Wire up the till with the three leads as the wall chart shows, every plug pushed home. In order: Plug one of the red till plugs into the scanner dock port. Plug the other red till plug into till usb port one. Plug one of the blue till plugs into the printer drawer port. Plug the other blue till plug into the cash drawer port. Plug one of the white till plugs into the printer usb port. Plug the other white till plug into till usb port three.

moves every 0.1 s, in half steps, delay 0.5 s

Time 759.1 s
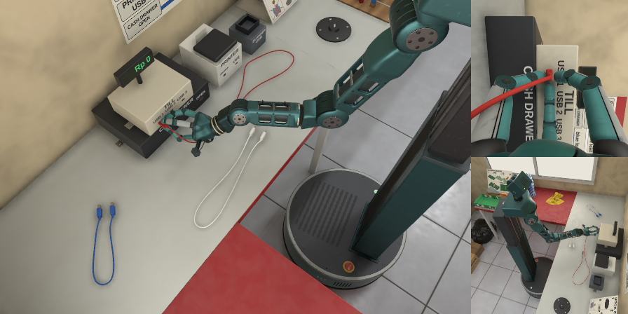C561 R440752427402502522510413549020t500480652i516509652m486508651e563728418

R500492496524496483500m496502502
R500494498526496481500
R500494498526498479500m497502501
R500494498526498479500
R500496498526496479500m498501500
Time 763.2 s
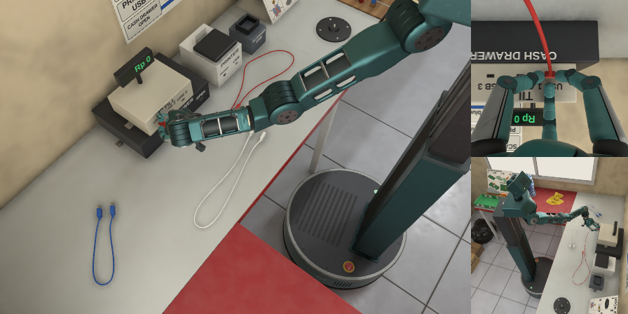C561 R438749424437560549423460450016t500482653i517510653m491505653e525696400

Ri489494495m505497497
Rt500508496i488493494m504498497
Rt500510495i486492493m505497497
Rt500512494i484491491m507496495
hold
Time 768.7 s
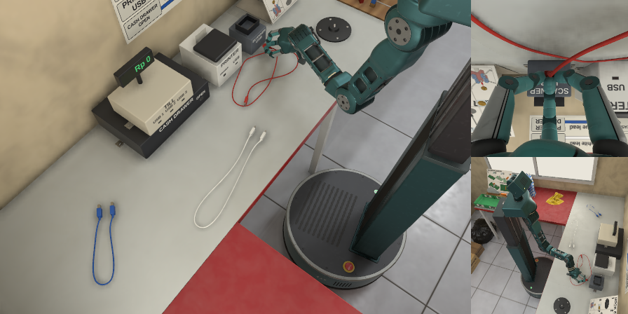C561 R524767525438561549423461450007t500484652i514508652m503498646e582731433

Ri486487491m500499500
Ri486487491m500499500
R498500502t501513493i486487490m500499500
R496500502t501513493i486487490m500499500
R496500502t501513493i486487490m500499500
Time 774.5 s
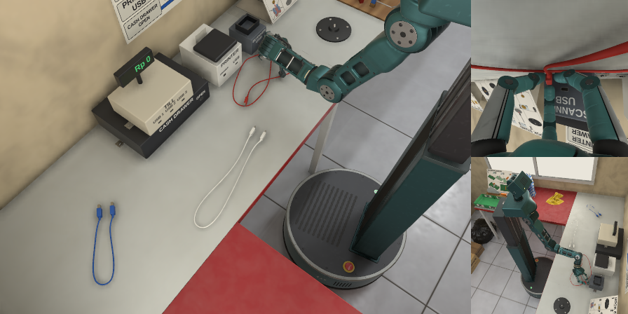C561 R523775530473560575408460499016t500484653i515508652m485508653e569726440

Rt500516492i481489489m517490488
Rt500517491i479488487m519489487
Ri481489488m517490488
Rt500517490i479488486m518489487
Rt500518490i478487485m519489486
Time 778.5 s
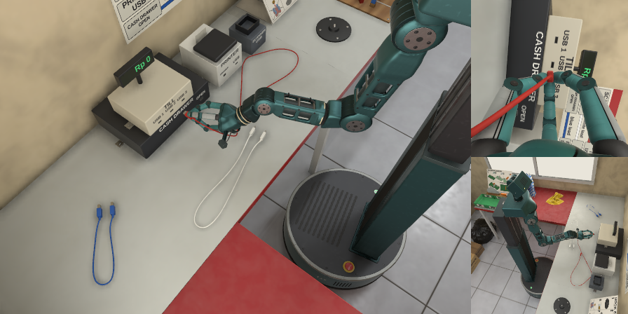C561 R458752431403510523501410543003t500490652i512507653m495503650e580732417

R502500502
hold
Rm511494493
R498502498
R489502495500502500500
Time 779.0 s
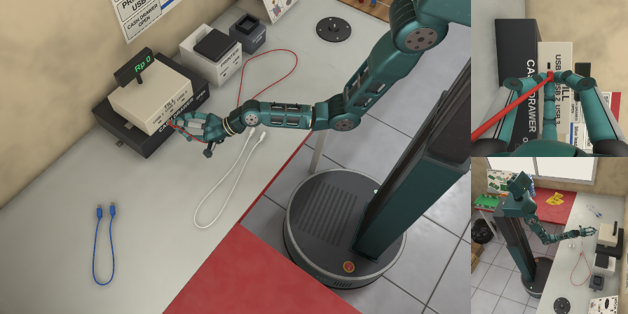C561 R448752425402500520510413549003t500490652i512507652m496503650e572731417

R481502490498504498500
R479502488498506498500
R479502488498506498500
R483502496
R488500501
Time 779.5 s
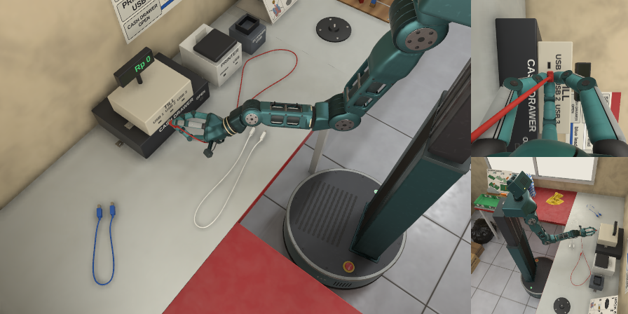C561 R448752425402500520510413549003t500489653i512507653m495503650e572731417

R494500505
hold
hold
hold
R498498500
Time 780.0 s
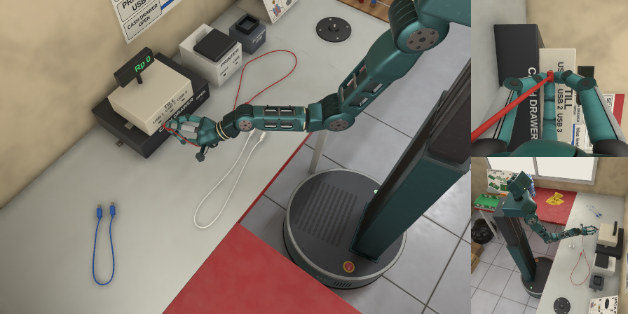C561 R443753423403501524511414550003t500489653i512507653m495503650e567729416

R496498500500502502500
R494500503
R494500503
R494500505
R494498505
R494498505i482490489m512493492
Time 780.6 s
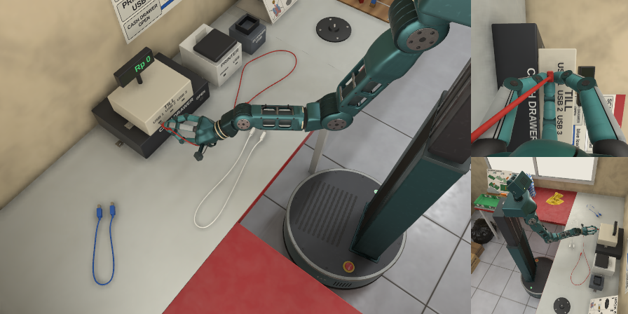C561 R442753424403501524511414550003t500489653i512507653m495503650e566729416

Rt500516492i480489488m514492491
Rt500517490i478488486m515491489
Rt500518490i477487485m516491488
hold
R493500505
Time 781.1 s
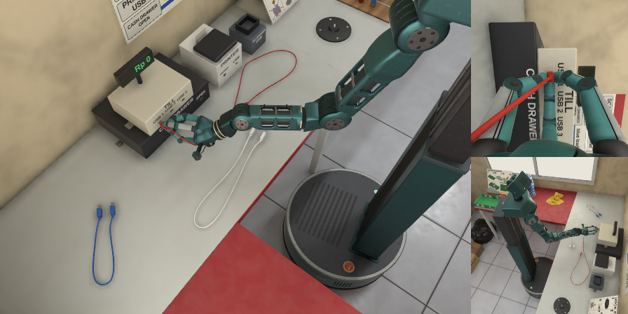C561 R441753424403501524512414550003t500489653i512507653m495503650e565728416

R491500505
R489498507
R485498508
R483500510
R481498510
R481498510
R479498510
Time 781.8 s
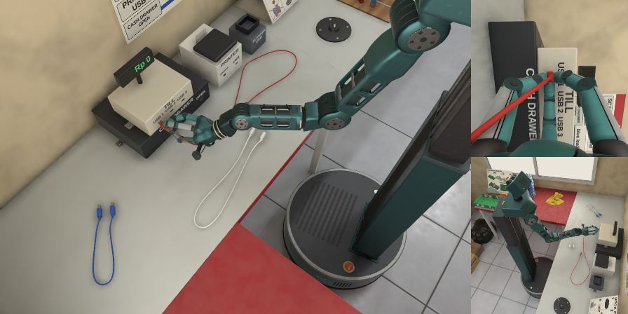C561 R441753425403501524512414550003t500490652i512507652m496502650e564728417

hold
hold
hold
hold
R492498503
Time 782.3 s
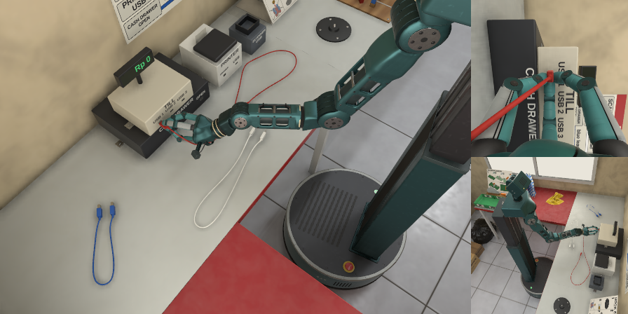C561 R440753425403501524511414550002t500490652i511507652m496502649e563728417

R498500500t500517490i478487486m515492490
Rt500511493i484491490m508495494
Rt500499498i497498497m496503501
R498500502t500491500i505503500m486508503
Rt500490500i507504500m485509504
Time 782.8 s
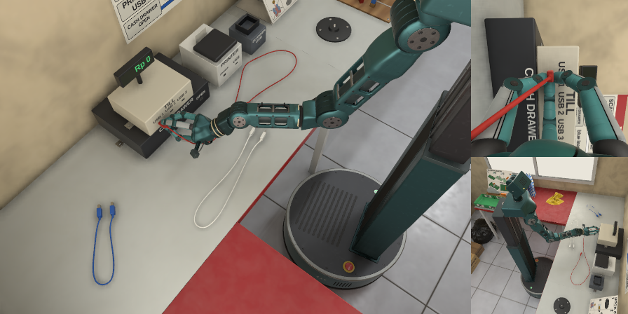C561 R439753426403501524512414550002t500490652i511507652m497502649e562727417

Rt500490501i507504501m487508503
Rt500496501m494503502
Ri501501500
R500498500502500500500t500501500m496502502
R502496498513498492500
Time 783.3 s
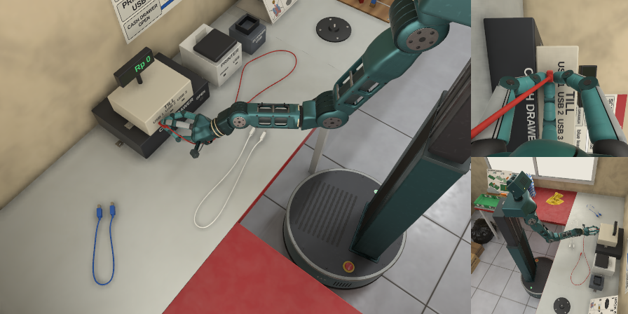C561 R439753426403501524512414550012t500485652i513508652m490506650e563728417

R506492497524496485500m496502501
R504492498528496481500
R502494500526496479500m499500500
R500494498526496479500m501499500
R500496498526496479500
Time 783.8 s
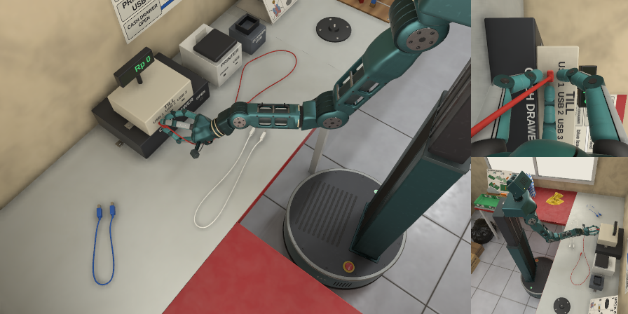C561 R440753426403501524511413548025t500479653i519511652m483510652e563728417

R500496498526496479500
R500494498524498479500
R500494498524498479500
R500496498524498477500
R498496498524496477500
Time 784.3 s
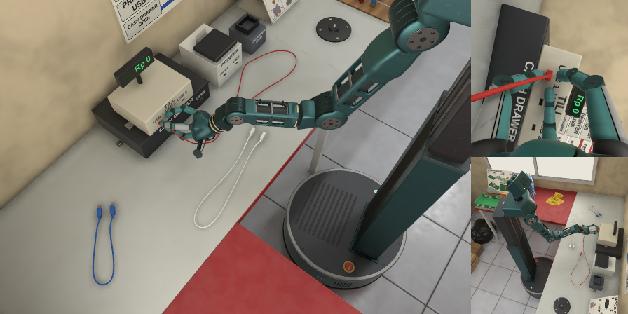C561 R440751426403512522495404528027t500479653i519511652m481511653e561727416

R498498498524496477500
R498496498524498477500
R498496498524498477500
R496496496526498477500
R496496496526498477500
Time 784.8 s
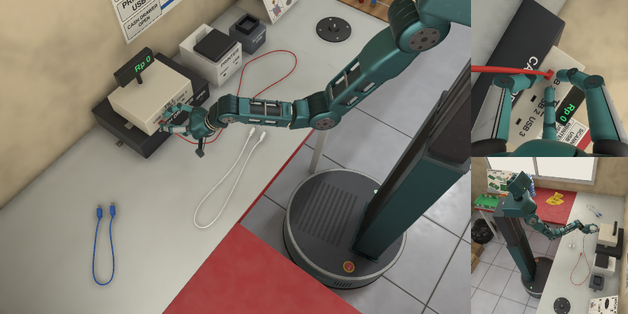C561 R440751425407527523473404504026t500479653i519511652m482511653e556725414

R498496496524498477500
R498498496524498477500
R496498498524498477500
R496498496524498477500
R498498496524500477500
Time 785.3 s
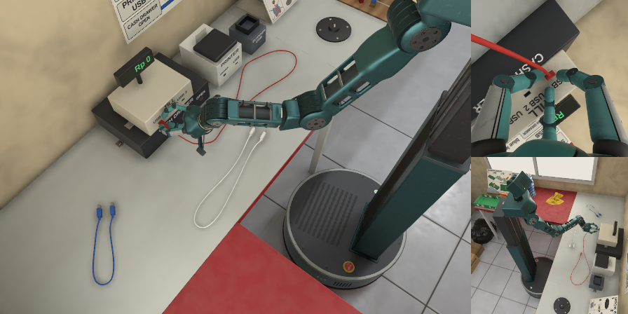C561 R440750425413540528454413482026t500479653i519511652m482511653e548720411

R498498496523500475500
R496498496523500475500
R496498498522500477500
R496498496522500477500
R496498496522500477500
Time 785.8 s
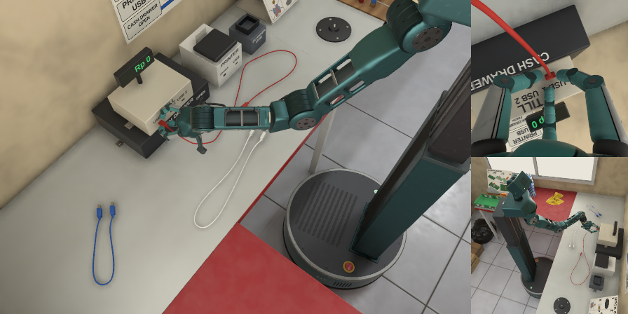C561 R439750424421550535439428465026t500479653i519511652m482510653e539714407

R496498498512500485500
R496500500503500492500
hold
hold
Rm498501501
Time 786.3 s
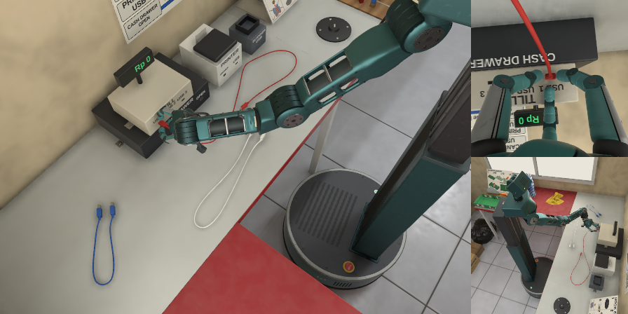C561 R439750423434558548425454452025t500479653i519511652m483510652e529703402

R500500502t500505500i496498500m503498500
hold
Rt500505500i496498500m504498500
Rt500505500i501500500m504498500
Rt500505497i493496496m505497497
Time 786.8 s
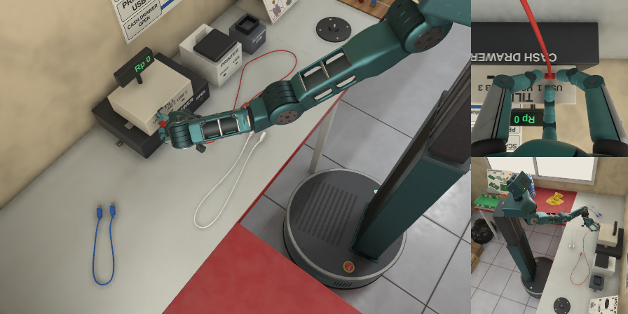C561 R438750423437560550423460450024t500479652i519511652m484509652e525696400

Rt500510494i486492492m511494493
Rt500508495i486492493m509495494
Rt500506497i490494495m504498498
Rm499500501
hold
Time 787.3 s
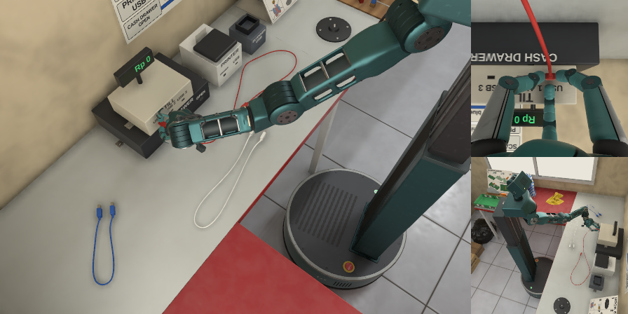C561 R439750424437560550423460450017t500484653i517510653m488507652e525696400

hold
R502500498
R506500495
R511500493
R515500490t500507497i489494495m501499499
R521500486t500509496i487493494m503498498
R524498483t500510495i485492492m505497497
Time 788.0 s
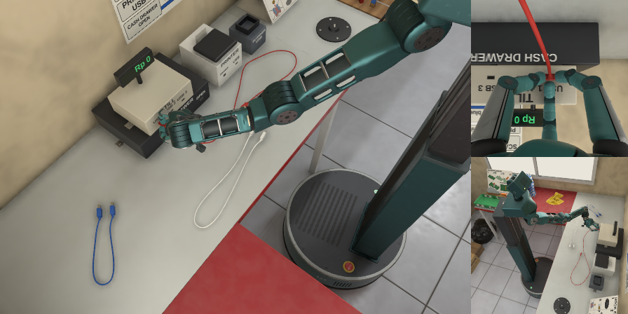C561 R438750424437560550423460450010t500485652i516509652m495503648e525696400

R524498483t500503498i496498498m499501500
R526500483t500500501i499500500m498501502
R535496490498498504500t500501500i498499499m499501501
R543490503497498508500t500496503i504502504m493504505
R533492508497498506500t500502499i497498499m502499500
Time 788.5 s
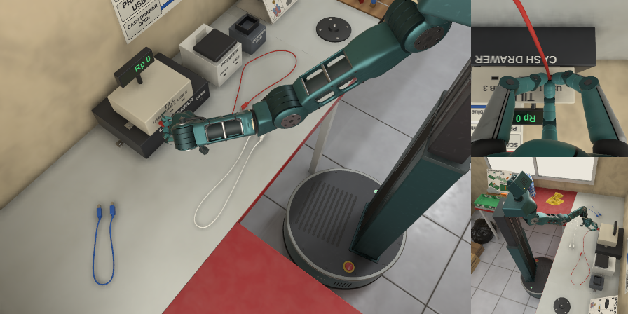C561 R441750421437560550423460450001t500489650i509505649m496503647e527700399

Rt500498502i503502503m496502503
Rt500503499i497498498m503498499
Rt500497502i504502502m496502502
R494500499t500498501i502501502
R482494500504502498500t500495501i505503502m494503502
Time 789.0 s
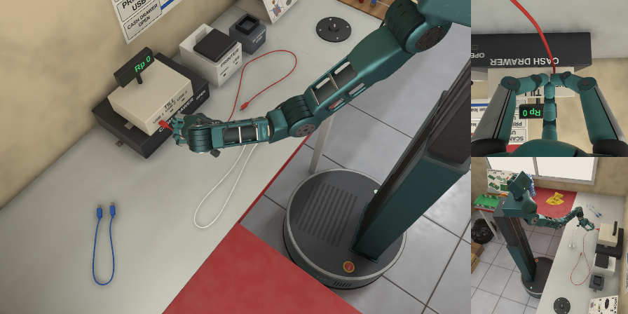C561 R450748419434558548425457450005t500488651i510506651m491505650e537710400

R470492501506504495500t500493501i506504501m493504501
R464496504506502499500t500492500i507504500m492504500
R466502506504500504500m494503500
R471506511504500504500t500496500
R476508515504500504500i502501500
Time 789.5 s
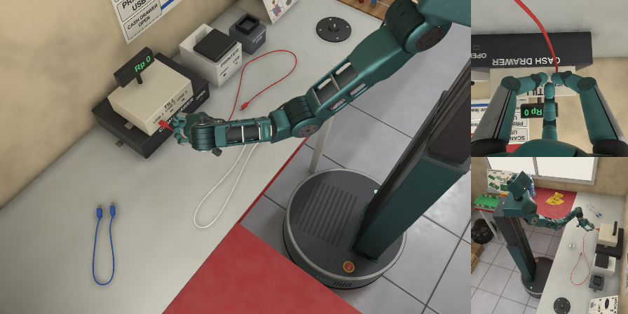C561 R450748419434558548425457450008t500487652i511506652m490506652e539712400

R479510514502500504500
R485510510t500501500i500500501
R489508507i499500500m501500500
R494506505t500504500i497498500m503498500
R496500502t500505500i495497499m504498500
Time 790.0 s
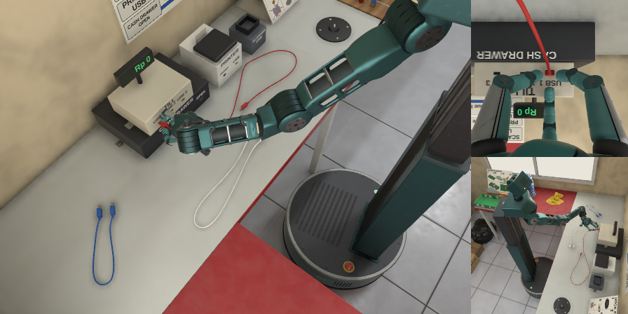C561 R441748421435555552425459449026t500479652i518510652m482511652e530703399

R498500502t500505500i495497500m503498501
R498500502t500503500i496497500m504498500
Rt500500499i500500499m504498500
Ri500500499m505497500
hold
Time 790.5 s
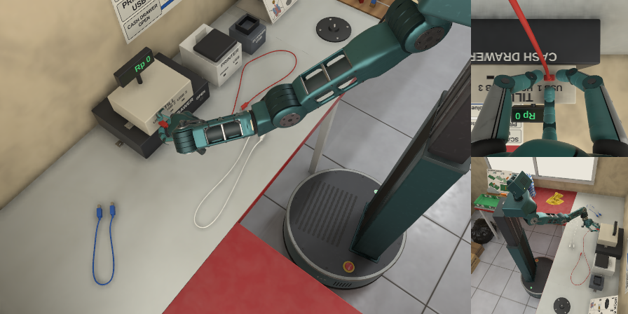C561 R438750423434554552425458448024t500480653i518510653m483510652e526698399

Rm504497500
Rm505497500
Rm505497500
Rm504498499
Rt500508496i488493494m510494492
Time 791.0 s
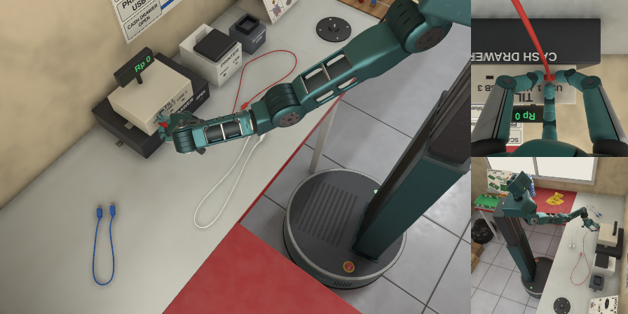C561 R438750424434554552425458448017t500482652i516509653m489506653e526698399

Rt500515493i480489488m517490486
Rm516491488
Rm513492491
Rt500515493i481489488m515491490
Rt500517491i478487486m517490487
Rt500519490i476486484m519489485
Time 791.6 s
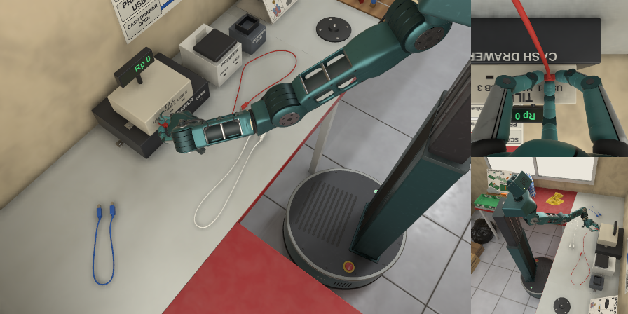C561 R438750424434554552425458448011t500482652i515509652m495503652e526698399

R502502500t500519489i476485483
R506502497i476485483
R509502493i476485483
R513502490
R517502486
R524502483
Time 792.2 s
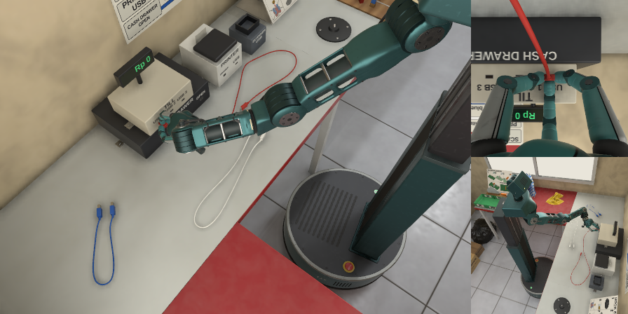C561 R438750424433554552426458448007t500484651i514508651m497502650e526698399

R528502479
R526500479t500519489i476485482m516491488
R528498483i476484482
R542494495i476484482
R552488516i476484482
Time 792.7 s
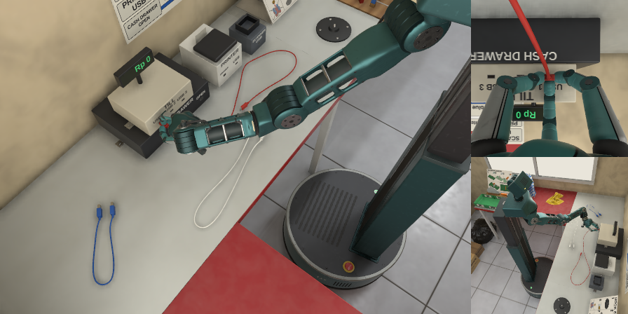C561 R439750423433553552426458448007t500484651i514508651m497502650e528700399

R564494547i476484482m515491489
R569502573i476484482
R568510585i476483482
R564512587i476483482
R562514586t500520489i476483482m514491490
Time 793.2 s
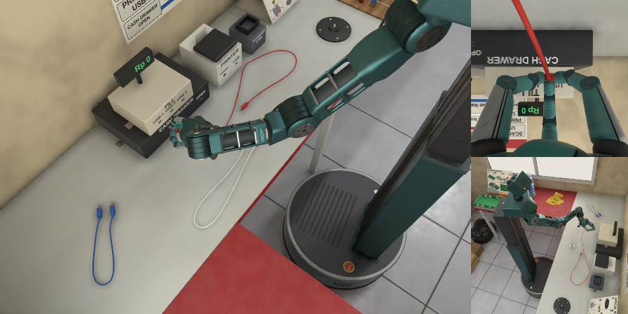C561 R449749419434554552425458448006t500484651i514508651m498501649e536709398

R564514585i476483482
R564512587i476483482
R564512587i476483482
R562512586i476482482m514492490
R562514586i476482481
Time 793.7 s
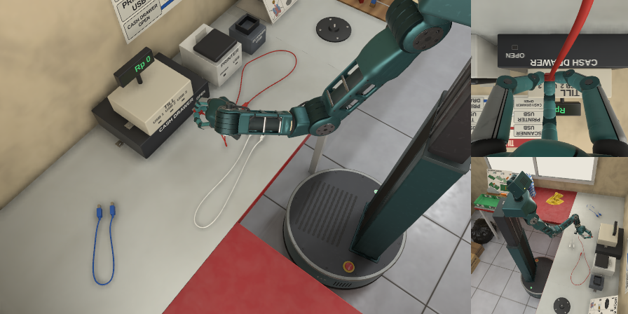C561 R466751438434554551425458448006t500484651i514508651m498501649e554723408

R562512586t501520488i476482481
R564512585t501520488i476482481m513492490
R564512587t501520488i476482481
R564514587t501520488i476482481
R564514587t501520488i476481481m513492491
